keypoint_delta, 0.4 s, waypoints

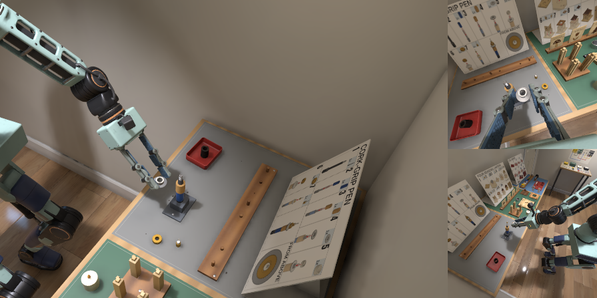R -86 816 626, 59 71 -38, -54 1 -84, 36. Base. Camera 963, 8 74 67, 99 -11 0

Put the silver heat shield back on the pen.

R519467529497500498509499510 B500500500
